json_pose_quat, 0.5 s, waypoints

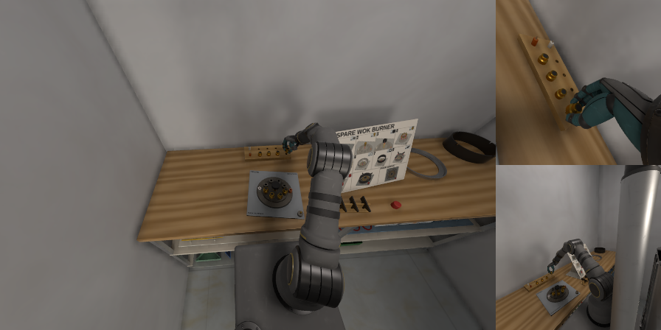R 629 -104 76, 0 0 -100, 92 39 0, 16, tips 13 25 105, 21 53 105, 5 53 105. Base. Camera 18 153 694, 64 -5 -76, -7 -100 0
{"arm": {"position": [0.629, -0.104, 0.076], "rotation": [0.001, 0.550, 0.835, 0.000], "gripper": 0.016, "thumb": [0.013, 0.025, 0.105], "index": [0.021, 0.053, 0.105], "middle": [0.005, 0.053, 0.105]}, "base": [0.000, 0.000, 0.000]}

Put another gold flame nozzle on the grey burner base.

{"arm": {"position": [0.474, -0.062, 0.088], "rotation": [-0.002, 0.328, 0.945, 0.002], "gripper": 0.001, "thumb": [0.014, 0.041, 0.100], "index": [0.019, 0.045, 0.102], "middle": [0.005, 0.045, 0.102]}}
